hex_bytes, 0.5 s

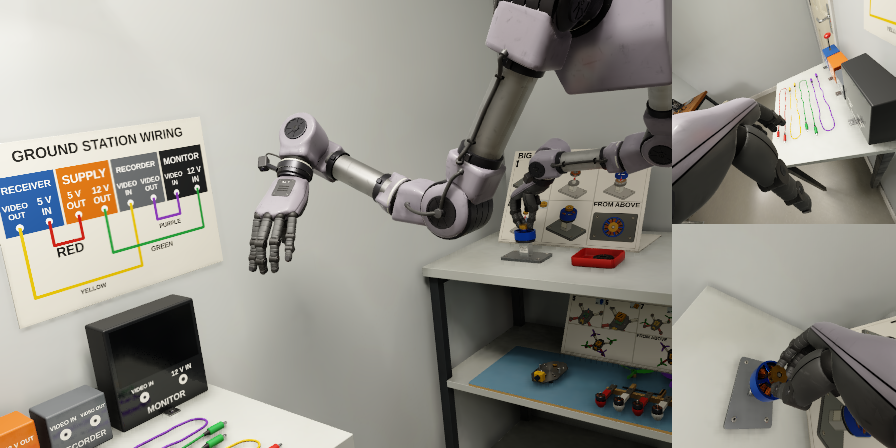R 481 418 1780, 1 100 1, -45 0 89, 16, tips 16 30 124, 22 65 125, 5 58 124, -12 43 55, -28 40 51. L -140 263 1106, -9 100 4, 39 0 92, 96, tips 15 12 123, 26 -105 124, 5 -106 125, -16 -106 122, -40 -102 103. Base. Camera 516, -2 19 98, 99 12 0

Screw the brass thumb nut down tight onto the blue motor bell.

8178027FE8038127E2D0C79C6358D981A91E8698008A284D800800800800800800800800800800800800000800800800800800800800800800800800800800800800800800800
